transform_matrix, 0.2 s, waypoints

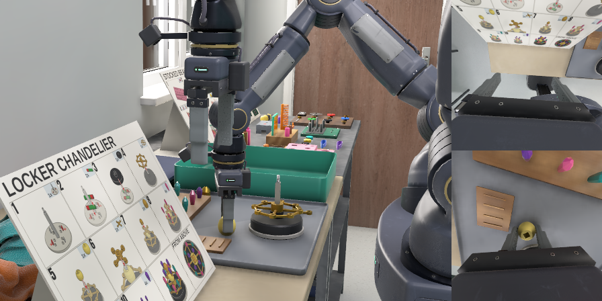R 483 -111 30, 0 0 -100, 35 -94 0, 36. L 400 280 281, 0 0 -100, 0 -100 0, 110. Base. Camera 167 1071 461, 26 -94 -22, -96 -27 2
right matrix: 0.938 0.345 0.000 0.483 0.345 -0.938 0.001 -0.111 0.001 -0.001 -1.000 0.030; gripper: 0.036
left matrix: 1.000 0.000 -0.002 0.400 0.000 -1.000 -0.001 0.280 -0.002 0.001 -1.000 0.281; gripper: 0.110
base: 0.000 0.000 0.000

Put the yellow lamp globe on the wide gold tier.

right matrix: 0.938 0.346 0.001 0.483 0.346 -0.938 0.001 -0.111 0.001 0.000 -1.000 0.029; gripper: 0.000
left matrix: 1.000 0.000 -0.002 0.400 0.000 -1.000 0.000 0.280 -0.002 0.000 -1.000 0.281
